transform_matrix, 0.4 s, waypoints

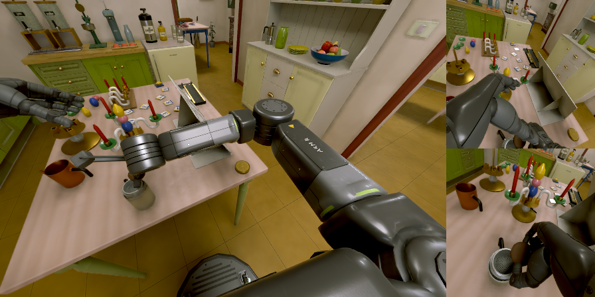R 417 165 134, -4 34 -94, 99 10 0, 26, tips 16 19 107, 16 76 107, 6 44 66, -10 42 59, -21 40 54. L 454 215 360, 9 -77 -63, -98 -19 9, 96, tips 15 12 123, 21 -106 124, 4 -106 125, -13 -107 122, -28 -104 102. Base. Camera 83 -21 541, 66 -21 -72, -29 -96 1
right matrix: -0.098 0.995 -0.035 0.417 0.934 0.104 0.342 0.165 0.343 0.001 -0.939 0.134; gripper: 0.026; thumb: 0.016 0.019 0.107; index: 0.016 0.076 0.107; middle: 0.006 0.044 0.066; ring: -0.010 0.042 0.059; little: -0.021 0.040 0.054
left matrix: 0.192 -0.977 0.088 0.454 -0.606 -0.189 -0.773 0.215 0.772 0.095 -0.629 0.360; gripper: 0.096; thumb: 0.015 0.012 0.123; index: 0.021 -0.106 0.124; middle: 0.004 -0.106 0.125; ring: -0.013 -0.107 0.122; little: -0.028 -0.104 0.102
base: 0.000 0.000 0.000

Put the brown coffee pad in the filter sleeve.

right matrix: -0.098 0.995 -0.035 0.412 0.934 0.104 0.341 0.170 0.343 0.001 -0.939 0.131; gripper: 0.022; thumb: 0.016 0.021 0.106; index: 0.016 0.072 0.107; ring: -0.010 0.041 0.060; little: -0.020 0.040 0.055
left matrix: 0.192 -0.977 0.088 0.454 -0.607 -0.189 -0.772 0.215 0.771 0.095 -0.629 0.360
